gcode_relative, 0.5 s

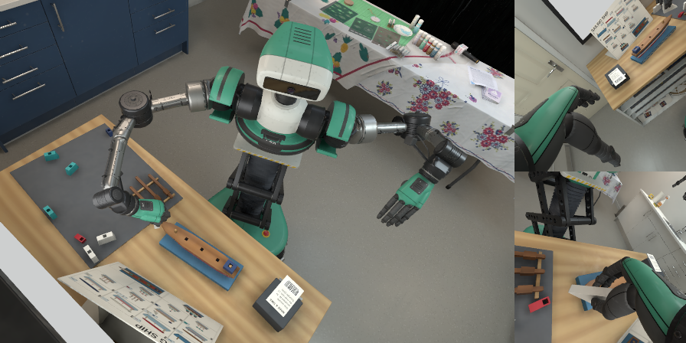R 474 -292 132, -1 3 -100, -48 88 3, 12, tips 14 33 124, 24 59 125, 6 61 125, -10 43 56, -22 41 51. L 297 412 364, 0 0 -100, -87 49 1, 96, tips 15 12 123, 21 -106 124, 4 -106 125, -13 -107 122, -28 -104 102. Base. Camera 894 -8 1146, -59 -1 -81, -25 95 17

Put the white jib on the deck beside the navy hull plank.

T1 G91 G1 X-2.0 Y48.2 Z14.3 A0.2 B0.2 C30.7 S0.0
T1 M100 (thumb) 1.2 0.4 0.0
